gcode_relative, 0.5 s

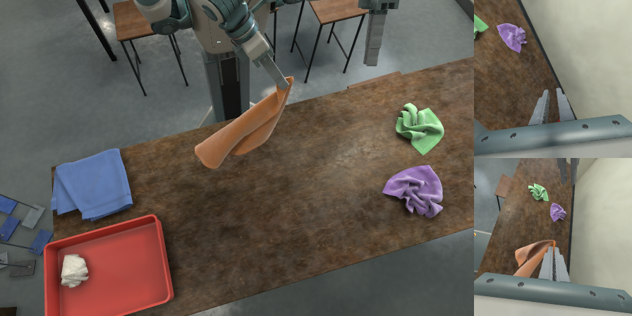R 559 17 591, 33 47 -82, 93 0 37, 3. L 573 249 609, 62 -17 -77, 71 -29 64, 19. Base. Camera 1010 -206 1238, -40 8 -91, 27 96 -4

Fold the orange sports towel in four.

T1 G91 G1 X-0.1 Y0.3 Z-0.2 A-0.3 B1.7 C-6.9 S0.0
T2 G91 G1 X-2.7 Y12.7 Z-0.4 A-2.8 B0.9 C0.0 S38.5
